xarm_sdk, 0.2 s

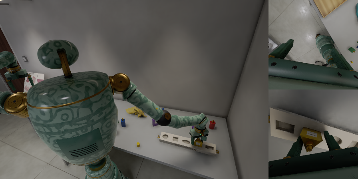R -125 -707 50, -1 0 -100, 18 98 0, 60. L 429 390 504, 0 0 -100, 0 -100 0, 110. Base. Camera -651 -135 899, 84 -23 -49, -31 -95 -8
right.set_servo_cartesian([-125.2, -706.6, 50.0, 179.9, -0.5, 169.8])
right.set_gripper_position(464)
left.set_servo_cartesian([429.5, 390.0, 504.3, 179.9, 0.1, 0.1])
left.set_gripper_position(850)
base.move(0.0, 0.0, 0.0)

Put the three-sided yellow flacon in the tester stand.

right.set_servo_cartesian([-125.1, -706.6, 49.8, 179.9, -0.6, 169.8])
right.set_gripper_position(488)
base.move(0.1, 0.1, 0.0)
